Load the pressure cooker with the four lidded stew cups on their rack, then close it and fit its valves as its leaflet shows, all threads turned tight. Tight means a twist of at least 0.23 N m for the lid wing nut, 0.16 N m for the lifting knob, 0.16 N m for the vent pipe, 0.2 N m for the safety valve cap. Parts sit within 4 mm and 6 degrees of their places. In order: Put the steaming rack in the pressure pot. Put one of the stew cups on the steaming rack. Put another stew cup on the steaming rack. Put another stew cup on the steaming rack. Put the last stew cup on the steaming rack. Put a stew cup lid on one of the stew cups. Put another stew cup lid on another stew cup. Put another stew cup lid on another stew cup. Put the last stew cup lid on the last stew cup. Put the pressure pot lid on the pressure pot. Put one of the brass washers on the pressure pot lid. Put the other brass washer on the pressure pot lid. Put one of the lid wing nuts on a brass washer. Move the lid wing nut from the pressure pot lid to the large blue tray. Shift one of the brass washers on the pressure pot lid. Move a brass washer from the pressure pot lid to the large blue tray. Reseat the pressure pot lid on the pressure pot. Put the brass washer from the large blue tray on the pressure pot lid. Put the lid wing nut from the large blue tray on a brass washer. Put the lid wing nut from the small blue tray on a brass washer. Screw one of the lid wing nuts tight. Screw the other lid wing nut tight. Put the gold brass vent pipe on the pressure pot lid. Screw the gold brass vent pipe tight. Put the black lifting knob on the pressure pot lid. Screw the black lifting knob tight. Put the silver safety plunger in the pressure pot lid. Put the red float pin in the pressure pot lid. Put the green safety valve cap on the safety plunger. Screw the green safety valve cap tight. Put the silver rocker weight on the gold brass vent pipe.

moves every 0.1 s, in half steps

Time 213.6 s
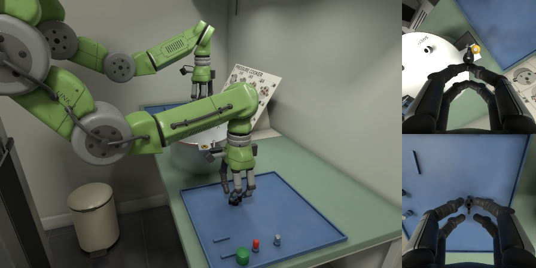C524 R524603387500600500465500594016t518484647i518516646m482516646r482485646e456543350 L502570481500600500538500593000t519505646i518490646m482496645r482505645e434529449

Rt500483505i500517505m500517505r500483505 Lt500471481i500543468
Rt500465505i500537505m500538505r500462505
Rt500454500i500549500m500549500r500451500
Rt500461495i500542495m500542495r500458495
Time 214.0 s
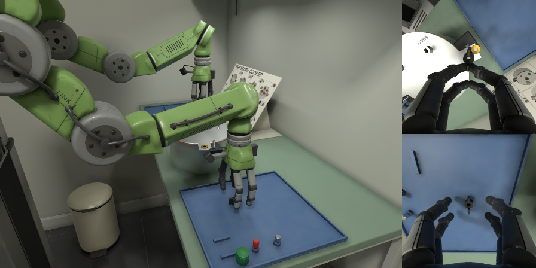C524 R524603387500600500465500594082t518451652i518549652m482549652r482451652e456543350 L502570481500600500538500593000t519505646i518490646m482496645r482505645e434529449

Rt500475495
Rt500488497r500489497 Lm500537471r500463471
Lm500536471r500464471
Lm500535471r500465472
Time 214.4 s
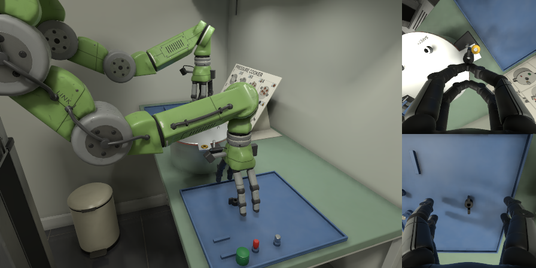C524 R524603387500600500465500594126t518426647i518573647m482573647r482426647e456543350 L502570481500600500538500593000t519505646i518490646m482496645r482505645e434529449

R497488499t500512500i500494500m500495500r500506500 L497502508m500536471
R497470499t500513500i500488500m500489500r500512500 L491508525r500464472
R499446498t500511499i500488500m500488500r500511500 L486520554500502500500m500535471r500465472
R497424499t500507499i500489499m500489499r500510499 L480536580500504500500i500543467m500536471r500464472
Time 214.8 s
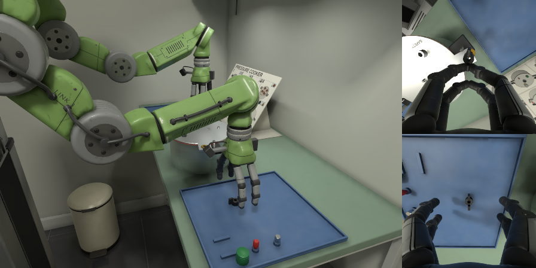C524 R524599386501600500465500594112t518437647i518565647m482565647r482435647e456542350 L501572485500600500538500592000t519505646i518490646m482496645r482505644e435529451

R491420508500486500500t500506500i500489500m500489500r500511500 L476556597502504499500
R480432524500460500500t500505500i500488500m500489500r500511500 L476580602502504499500
R470450537499430503500t500505500i500487500m500488500r500512500 L478590590m500537471r500463472
R463462546499406503500t500506500i500488496m500488497r500511498 L481590573
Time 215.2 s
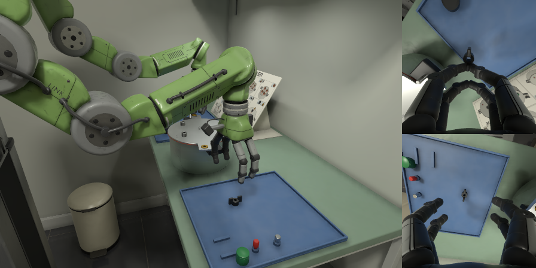C524 R521584391501600500442500581088t518445647i518549647m482550647r482449647e456538351 L497588506499600499541501591000t519505646i518490646m482496644r482505644e436530460

R460472550498394501500t500507500i500488490m500488492r500511493 L488578549
R457478551500390500500t500508500i500487485m500487486r500512487 L493566525503502497500
R454482550501388502500t500509497i500489488m500488487r500512486 L497556508
R455482552501388502500t500509493i500489493m500489491r500511490 L496550500
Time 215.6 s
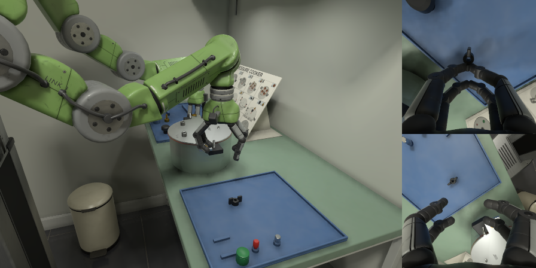C524 R513579402500600500402500518061t518455646i518532633m482533634r482466635e454533353 L495602513500600499542501591000t519505646i518490646m482496644r482505644e437531464

R457486551500390500500t500509490i500490498m500490497r500511496e495462513 L499538498502500499500e500506500
R457488553500390500500t500512487i500495500m500494499r500509499 L498528496
R457490551500390500500t500511491i500496500m500495500r500505500 L499514498
R460492550503390501500t500509495r500503500
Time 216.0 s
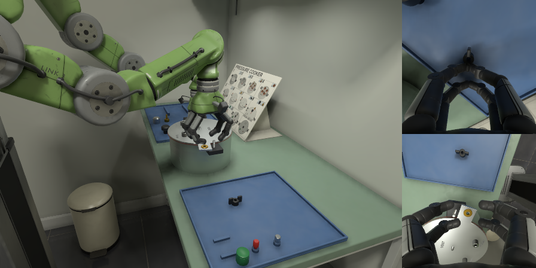C524 R504576413501600499418500443038t518469632i518524631m482524631r482477631e453527356 L496609513500600500542500591000t519505646i518490646m482496644r482505644e437531464

R466500538503408501500t500506498
R477510527500442500500t500505499 L499502498
R485512515500472500500t500505500
R492510508502488499500t500503500
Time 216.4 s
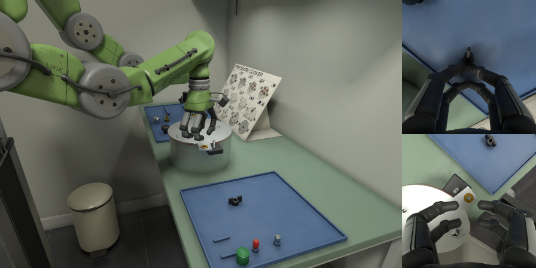C524 R499578419500600499452500412030t518477631i518522631m482522631r482478631e453526359 L496609513500600500542500591000t519505646i518490646m482496644r482505644e437531464

hold
hold
hold
hold
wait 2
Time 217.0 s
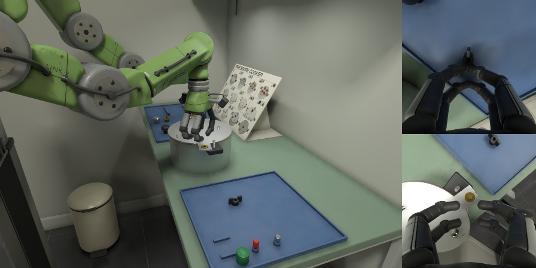C524 R499578420501600500454501411028t518478631i518522631m482522631r482478631e453526358 L496609513500600500541500591000t519505646i518490646m482496644r482505644e437531464

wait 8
Lt500472482
hold
hold
hold
R498506496 L497500497t500485492i500525487m500521488r500479488
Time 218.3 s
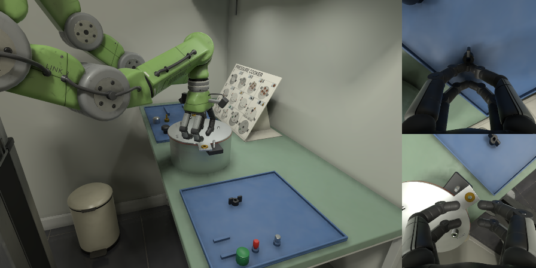C524 R499578420501600500454501411028t518478631i518522631m482522631r482478631e453526358 L496609513500600500541500591000t519505646i518490646m482496644r482505644e437531464

R498516496498500501500 Lt499500500i500501500m500501500r500499500
R498526494 L497500499t500501500i500499500m500499500r500501500
R498528496 L497500499t500501500i500499500m500499500r500501500
R500524496 L497498499t500501499i500499499m500499499r500501499
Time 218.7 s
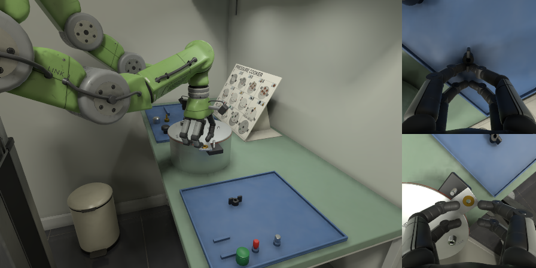C524 R499584419500600499454499411028t518478631i518522631m482522631r482478631e453528358 L495609513500600500542500591004t519508647i518488647m482493645r482507645e437531464

R499518498 Lt500502499i500498499m500499499r500502499
R499512498 L499494498t500508500i500494500m500494501r500506501
R499506498 L498490496t500508500i500494500m500493501r500507501
R498504496 L498476496i500497501r500506502
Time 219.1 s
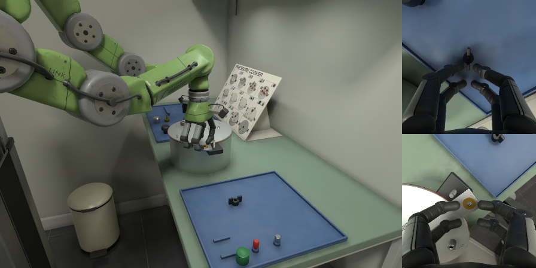C524 R499586419500600500454500411028t518478630i518522630m482522631r482479630e453529358 L495608513500600500542500591017t519515646i518483646m482488646r482513646e437532464

R498504496501500502500 L499460498t500502500i500501500m500496501
L499436498r500502501
L499416498
Rr500499501 L499406498m500499500
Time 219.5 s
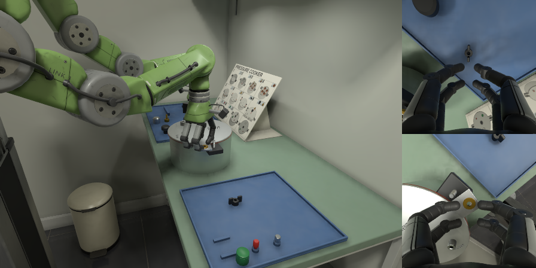C524 R499586420500600500454500411028t518478630i518522630m482522631r482479630e453529358 L495594513501600501542499591016t519516646i518484646m482485647r482515647e436531463

L499408498
Rt500499501 L499428498
L499452498
L499476498
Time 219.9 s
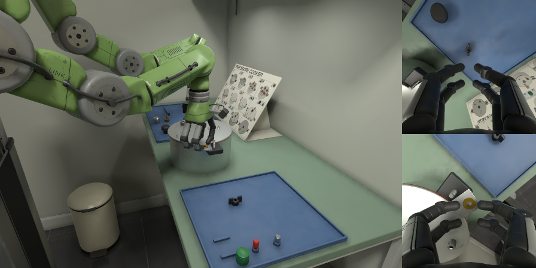C524 R499586419500600500454500411028t518478630i518522630m482522631r482478630e453529358 L495582514501600501542499591016t519516646i518484646m482484646r482515647e436529464

Rr500498501 L501490497
Ri500501501
hold
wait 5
Rt500504501i500496501m500495500r500504501
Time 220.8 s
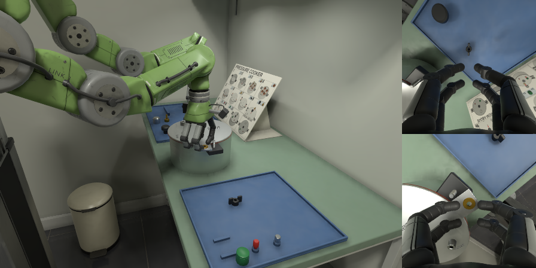C524 R499586419500600500454500411028t518478630i518522630m482522631r482478630e453529358 L495581513500600500542500591016t519516646i518484646m482484646r482515647e437528464

Rt500505500r500505500
Ri500495500m500495500
Rt500503500i500495500m500495500r500501500
Ri500495500m500495500r500499500
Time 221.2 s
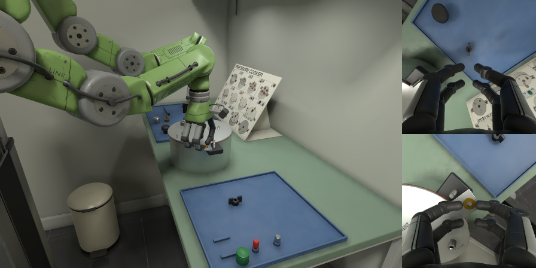C524 R499586420500600500454500411019t518483630i518518630m482517631r482483630e453529358 L495581513500600500542500591016t519516646i518484646m482484646r482515647e437528464

Rt500502500i500495500m500495500
Rt500498500i500501500m500495500
Ri500501500m500495500
Rm500495500
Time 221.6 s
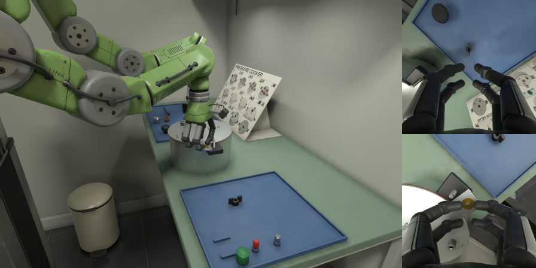C524 R499586419500600500454500411017t518483630i518515630m482510631r482482630e453529358 L495581513500600500542500591016t519516646i518484646m482484646r482515647e437528464

Rm500495500
Rt500500501m500497500
Rt500503500i500497499m500498498r500503499
Rt500505498i500493497m500495496r500507497
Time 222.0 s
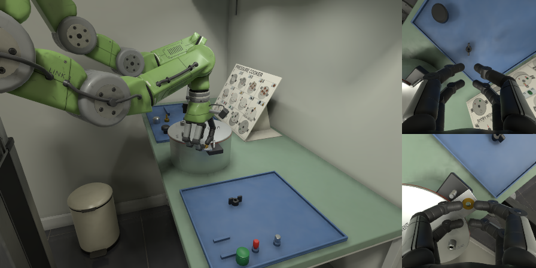C524 R499586419500600500454500411017t518483630i518515630m482506630r482482630e453529358 L495581513500600500542500591016t519516646i518484646m482484646r482515647e437528464

Rt500504499i500494498m500497497r500505498
Rr500503499
hold
hold
R497496497
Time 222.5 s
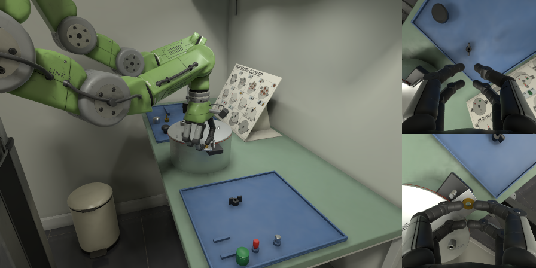C524 R499586419500600500454500411015t518484630i518515630m482503627r482487628e453529358 L495581513500600500542500591016t519516646i518484646m482484646r482515647e437528464

R497490497
R498478496
R498470496t500506498i500493497m500497500r500503500 L498496496
R499470498
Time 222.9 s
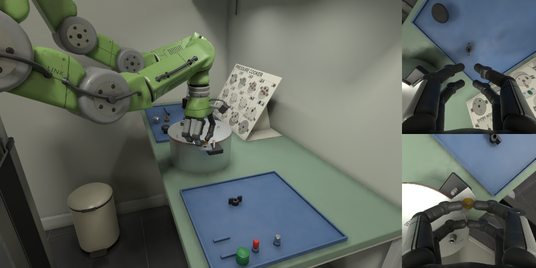C524 R499581419499600500454500411014t518484631i518515630m482502628r482488628e453528358 L496581513500600500542500591016t519516646i518484646m482484646r482515647e437528464

R499478498
R499488498
R499494498
hold
